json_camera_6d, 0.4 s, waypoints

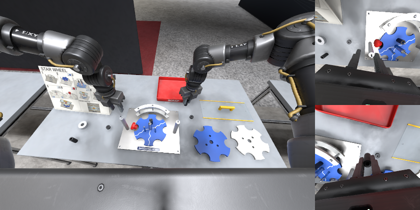R 180 -20 649, 0 59 81, 94 -28 21, 19. L -207 19 536, 0 59 81, 97 20 -14, 40. Base. Head 0 54. Camera 639, 0 -58 -81
{"right": {"position": [0.180, -0.020, 0.649], "rotation": [-0.349, -0.757, 0.552, 0.937, -0.280, 0.208], "gripper": 0.019}, "left": {"position": [-0.207, 0.019, 0.536], "rotation": [0.249, -0.785, 0.567, 0.969, 0.203, -0.144], "gripper": 0.040}, "base": [0.000, 0.000, 0.000], "head": [-0.001, 0.948]}

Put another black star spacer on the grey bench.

{"right": {"position": [0.220, -0.007, 0.726], "rotation": [-0.348, -0.761, 0.548, 0.937, -0.282, 0.205], "gripper": 0.000}, "left": {"position": [-0.102, 0.022, 0.547], "rotation": [0.147, -0.802, 0.579, 0.989, 0.118, -0.088], "gripper": 0.040}, "base": [0.000, 0.000, 0.000], "head": [-0.001, 0.948]}
